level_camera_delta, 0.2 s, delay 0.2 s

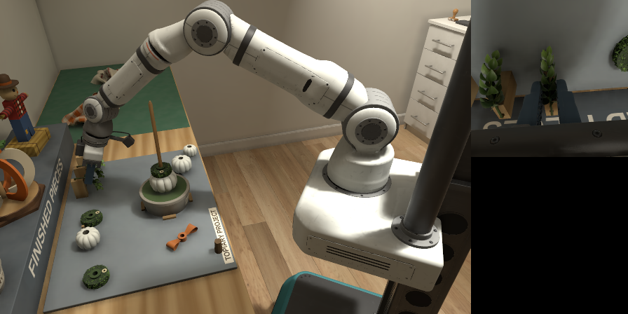R -436 596 808, -35 93 -9, 26 0 -97, 16. Base. Camera 668, -1 55 83, 100 2 0

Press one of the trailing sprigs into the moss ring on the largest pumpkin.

R502468499500501500497
